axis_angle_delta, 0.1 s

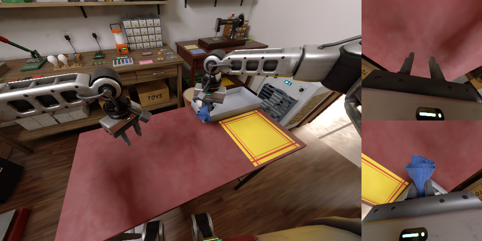R 489 -167 99, -2 -1 -100, 39 92 -1, 13. L 391 126 102, -1 0 -100, -75 66 0, 39. Base. Camera 119 -10 456, 68 -9 -73, -13 -99 0

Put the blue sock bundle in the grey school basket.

right position: 2.5 -2.1 0.0; rotation: -0.01 0.00 -1.00 17.0; gripper: 0.7
left position: 0.0 0.0 0.0
base: 0.0 0.0 0.0
